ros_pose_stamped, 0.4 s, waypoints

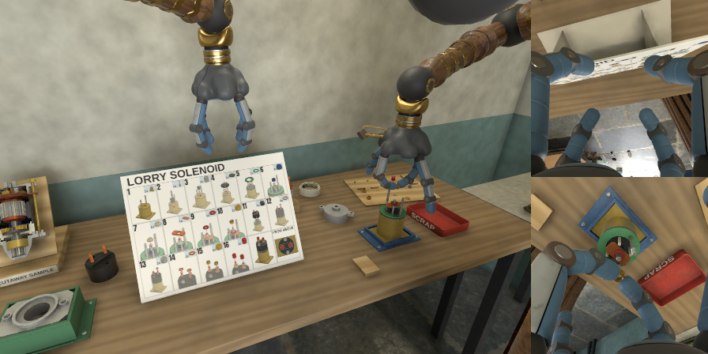R 410 -27 165, 0 0 -100, 1 -100 0, 8, tips 0 -13 163, 121 0 174, -1 14 163, -121 0 174. L 518 425 328, -1 0 -100, 54 -84 0, 86, tips 0 52 179, 53 0 179, 0 -53 179, -53 0 179. Base. Camera -191 553 569, 86 -28 -43, -32 -95 -3
right_pose: {position: {x: 0.4101, y: -0.0273, z: 0.1645}, orientation: {x: -1.000, y: -0.007, z: -0.001, w: 0.001}}
right_gripper: {position: 0.0076}
right_thumb: {thumb_x: 0.0000, thumb_y: -0.0133, thumb_z: 0.1630}
right_index: {index_x: 0.1206, index_y: -0.0002, index_z: 0.1745}
right_middle: {middle_x: -0.0008, middle_y: 0.0139, middle_z: 0.1628}
right_ring: {ring_x: -0.1211, ring_y: 0.0003, ring_z: 0.1745}
left_pose: {position: {x: 0.5184, y: 0.4254, z: 0.3284}, orientation: {x: 0.959, y: 0.283, z: -0.003, w: 0.000}}
left_gripper: {position: 0.0856}
left_thumb: {thumb_x: 0.0000, thumb_y: 0.0524, thumb_z: 0.1790}
left_index: {index_x: 0.0525, index_y: -0.0005, index_z: 0.1787}
left_middle: {middle_x: 0.0002, middle_y: -0.0528, middle_z: 0.1786}
left_ring: {ring_x: -0.0526, ring_y: 0.0002, ring_z: 0.1787}
base: {forward: 0.0000, left: 0.0000, turn_left: 0.000}

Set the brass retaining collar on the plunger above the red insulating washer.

right_pose: {position: {x: 0.4086, y: -0.0267, z: 0.1588}, orientation: {x: -1.000, y: -0.009, z: 0.001, w: 0.001}}
right_gripper: {position: 0.0000}
right_thumb: {thumb_x: 0.0000, thumb_y: -0.0099, thumb_z: 0.1607}
right_index: {index_x: 0.1205, index_y: -0.0002, index_z: 0.1745}
right_middle: {middle_x: -0.0005, middle_y: 0.0087, middle_z: 0.1596}
right_ring: {ring_x: -0.1207, ring_y: 0.0003, ring_z: 0.1746}
left_pose: {position: {x: 0.5185, y: 0.4248, z: 0.3285}, orientation: {x: 0.959, y: 0.283, z: -0.003, w: 0.000}}
left_gripper: {position: 0.0855}
left_thumb: {thumb_x: 0.0000, thumb_y: 0.0520, thumb_z: 0.1790}
left_index: {index_x: 0.0530, index_y: -0.0005, index_z: 0.1786}
left_middle: {middle_x: 0.0003, middle_y: -0.0529, middle_z: 0.1785}
left_ring: {ring_x: -0.0527, ring_y: 0.0002, ring_z: 0.1785}
base: {forward: 0.0000, left: -0.0002, turn_left: 0.000}
